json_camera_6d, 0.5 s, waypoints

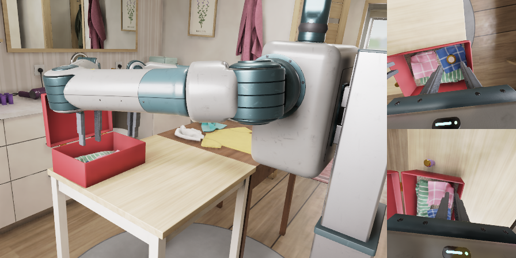R -248 19 1235, -10 96 24, 84 21 -51, 15. L -375 39 1099, -7 95 30, -60 20 -78, 54. Base. Camera 534, 7 -95 -30
{"right": {"position": [-0.248, 0.019, 1.235], "rotation": [0.540, -0.152, 0.828, 0.836, 0.215, -0.505], "gripper": 0.015}, "left": {"position": [-0.375, 0.039, 1.099], "rotation": [0.799, 0.233, -0.555, -0.598, 0.199, -0.777], "gripper": 0.054}, "base": [0.000, 0.000, 0.000]}

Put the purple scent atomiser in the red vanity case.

{"right": {"position": [-0.262, -0.002, 1.293], "rotation": [0.699, -0.142, 0.701, 0.710, 0.255, -0.657], "gripper": 0.043}, "left": {"position": [-0.376, 0.040, 1.099], "rotation": [0.799, 0.232, -0.555, -0.598, 0.198, -0.777], "gripper": 0.054}, "base": [0.000, 0.000, 0.000]}
